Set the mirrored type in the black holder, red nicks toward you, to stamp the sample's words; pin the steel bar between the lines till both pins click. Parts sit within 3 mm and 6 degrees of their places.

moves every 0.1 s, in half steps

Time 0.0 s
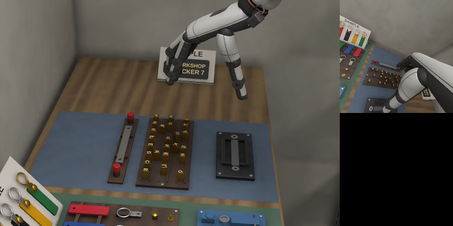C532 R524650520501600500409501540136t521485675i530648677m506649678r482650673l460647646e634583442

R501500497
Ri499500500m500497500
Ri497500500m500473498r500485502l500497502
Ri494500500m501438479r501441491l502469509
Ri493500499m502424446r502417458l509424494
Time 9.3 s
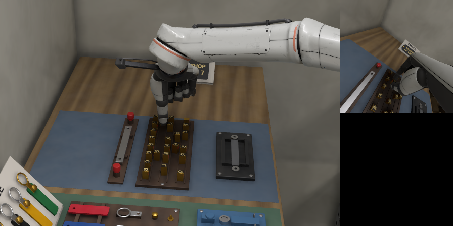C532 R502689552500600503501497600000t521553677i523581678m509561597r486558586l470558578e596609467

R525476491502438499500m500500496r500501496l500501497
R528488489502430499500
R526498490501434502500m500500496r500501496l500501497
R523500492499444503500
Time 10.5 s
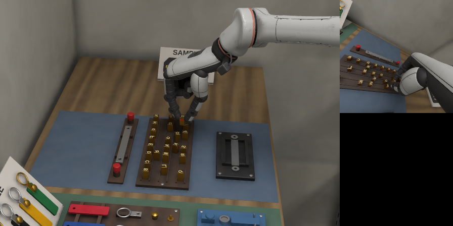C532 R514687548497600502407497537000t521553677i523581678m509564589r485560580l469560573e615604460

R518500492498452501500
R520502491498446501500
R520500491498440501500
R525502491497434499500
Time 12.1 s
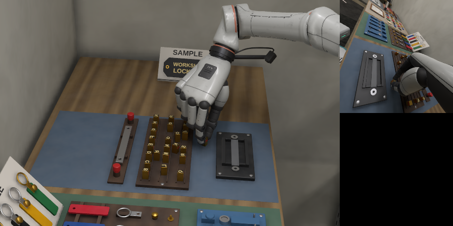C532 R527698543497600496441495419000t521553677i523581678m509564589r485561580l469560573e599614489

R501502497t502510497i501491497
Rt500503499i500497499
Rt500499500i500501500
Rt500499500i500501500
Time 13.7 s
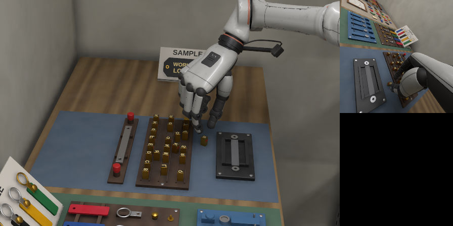C532 R527691543497600497424496435006t521547677i522587678m509562605r486557592l469555584e605610482

R504496500501576502500
R504498500500578504500
R504498500502576503500
R506498499502576503500
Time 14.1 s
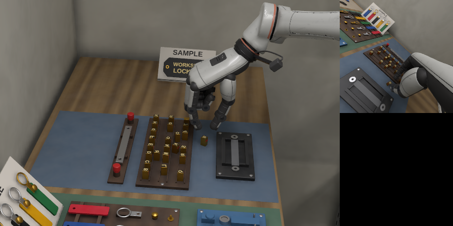C532 R528690544496600498400496495006t521547677i522587678m509562605r486557594l470555585e614605466

R505498497502574503500
R503498498504564503500
R502500499503554501500
R503502498503548501500
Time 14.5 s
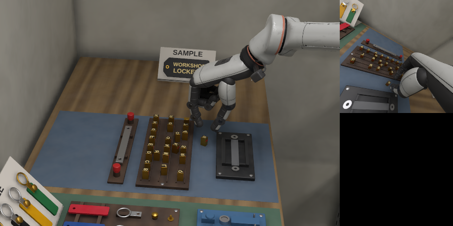C532 R528690545495600500407495537006t521547677i522587678m509562605r486557594l470555585e622603453

R503508496503542501500
R501514497503532501500
R499512498503520501500
hold
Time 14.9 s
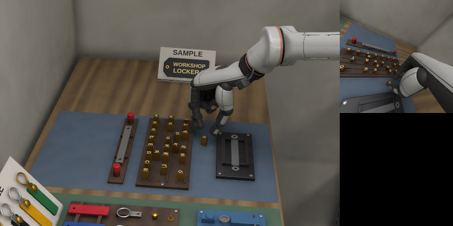C532 R529692545495600502419494559006t521547677i522587678m509562605r486557594l470555585e625603449

hold
hold
R499514489500496500500
R497526486502492499500
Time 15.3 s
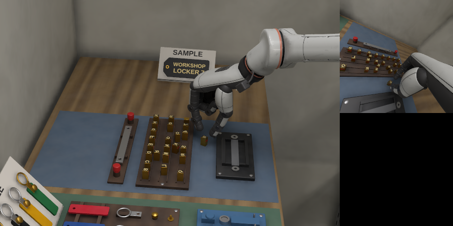C532 R528695544495600502418495557006t521547677i522587678m509562605r486557594l470555585e625603449

R496528489502494499500
R496518493
R500512496
R502506495t500503500i500496500
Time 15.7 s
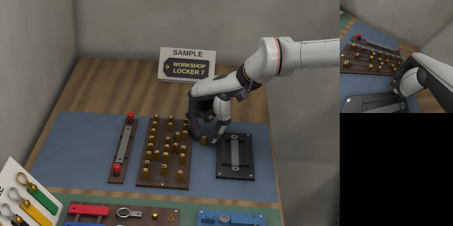C532 R528698543495600503417495556006t521547677i522587678m509562605r486557594l470555585e624603450

R501502497t500505500i500494500
Rt500505500i501494500
Rt500505500i501494500
Rt501503499i501495499r500500499
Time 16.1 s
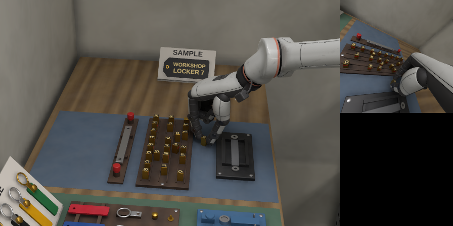C532 R527699543495600503417494556001t521550677i523582679m509562605r486557594l470555585e624603450

Rt501508497i501491497m500500496r500500497l501501497
Rt501513496i502487495m500499495r500500496l501501496
Rm500500495r500500496
R501496497t501515496i502487496m500500495r500500496l501501496
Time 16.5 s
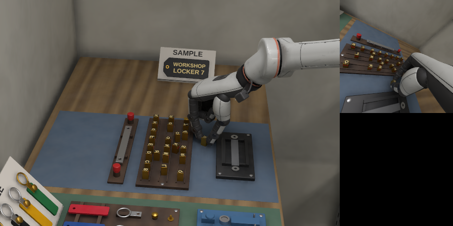C532 R528699543495600503417494556000t521551677i523580678m509562600r486557589l470556581e624603450

R503478496m500500496r500500496
R504458495500498500500t501514496m500500496r500501496l501501497
R515444494500486500500m500500496r500501496l500501497
R527444491500474500500
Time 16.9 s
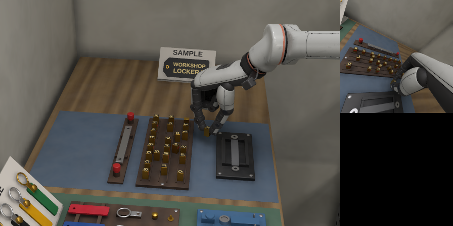C532 R530689542495600503413494550000t521551677i523581679m509562595r486558584l470558576e626603448

R540462489499462498500m500500496r499501496l500501497
R548488487499456498500t502513496m500500496r499501496l500501497
R549506489499454498500
R545516491499458498500m500501497r500502498l500501498
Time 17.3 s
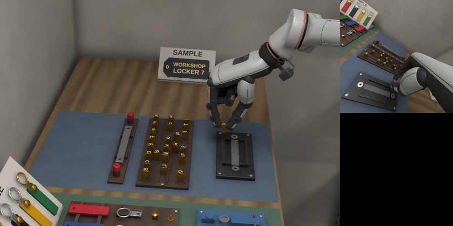C532 R539687540495600502402494519000t521551677i523581679m509562591r486559580l469559573e626603447

R532526496496470497500
R514534501
R504528503
hold
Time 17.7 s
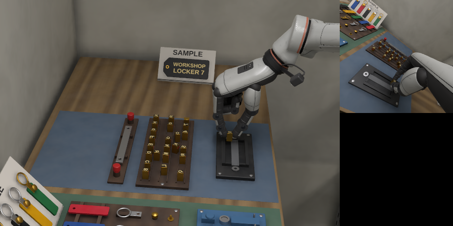C532 R542693540495600499401495510000t521551677i523581679m509563589r486560580l469560572e623603451

hold
R500504500500502500500
R497510504500504500500
R497510502
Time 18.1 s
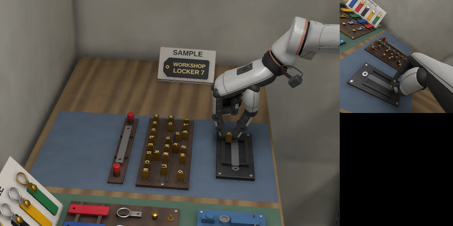C532 R542694541495600499401496512000t521551677i523581679m509563589r486560580l469560572e623603452

R497506499
R500506500
R502508499
R503506501
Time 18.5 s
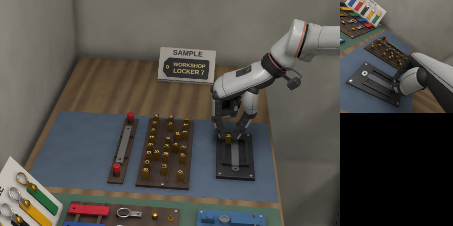C532 R542696541496600499401496512000t521551677i523581679m509563589r486560580l469560572e622603453

R503502501
R503500501
hold
hold
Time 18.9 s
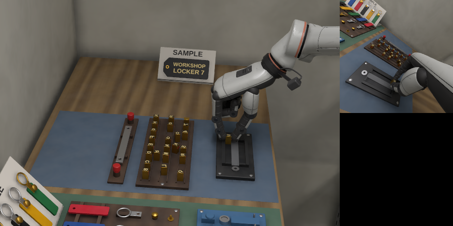C532 R542696542495600499401496512000t521551677i523581679m509563589r486560580l469560572e622603453

Rt501510497i502490497m500501500
Rt500503499i500497499m500501500
Rt500499500i500501500m500499500
Rt500499500m500499500
Rt500498500i500502500
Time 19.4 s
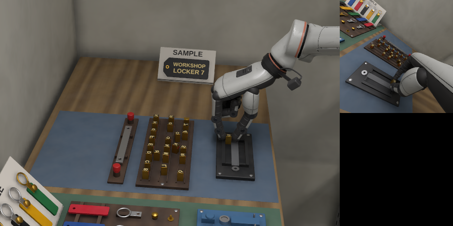C532 R542696542495600499401496512002t521549677i523582679m509563590r486560580l469560572e622603453

Rt500498500i499502500
Rt500495500i499506500m500500502r500499502l500499502
Rt500497500i499504500m500499507r500496504l499500504
Rt500499500m500499505r500498508l500498505
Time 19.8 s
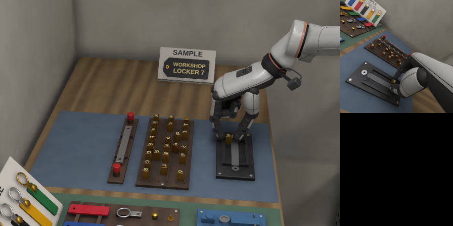C532 R542696542495600499401496512008t521545677i522587679m509563592r486558582l468559574e622603453

Ri500500499m499499510r500499506l502497508
R501494497r500500504l502497506
R499474498t500501500m500500507r500500503l500500503
R492454498r500500503l500500503
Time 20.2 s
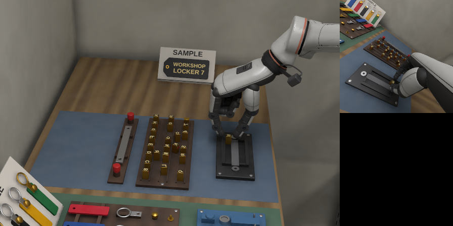C532 R542692542495600499401496512007t521546677i522587678m509561603r486557589l469557582e622603453

R459454493m500500503r500500503
R423470490500498500500r500500503
R402486489r500500503l501499501
R397496489501498502500
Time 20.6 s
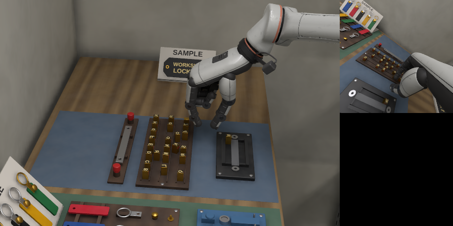C532 R525687541496600499401497511006t521546677i522587678m509561605r486557593l470556584e620603457

R397500489
R405504490500498504500
R429514492
R456524495
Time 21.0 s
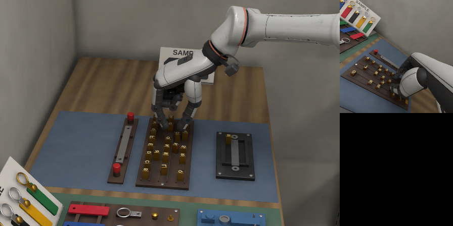C532 R506689540496600499401496510006t521546677i522587678m509561605r486557594l470555585e611605465

R479518496502500503500m499500500
hold
hold
Ri501500500
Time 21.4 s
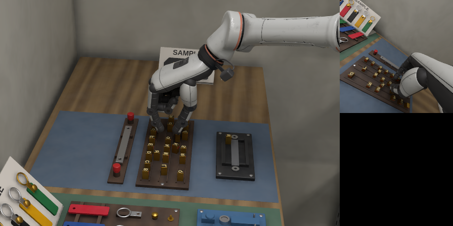C532 R505690540495600499401495510006t521546677i522587678m508561605r486557594l470555585e610605466

hold
hold
R502506492500502500500
R504512486500504500500
R503516489
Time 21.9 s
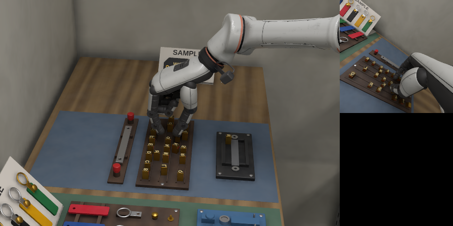C532 R505692539495600499401495511006t521546677i523587678m508561605r486557594l470555585e611605465

R502516495
R501516497
R501514497
R501510497
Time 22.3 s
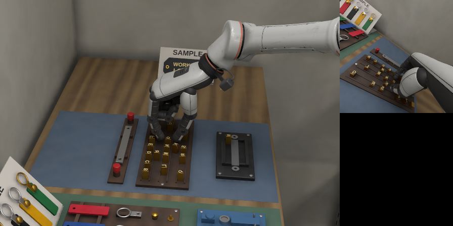C532 R505696538495600499401495512006t521546677i523587678m508561605r486557594l470555585e610605466

R501506497
hold
hold
Rt500504499i500499500
Rt500506499i500496500
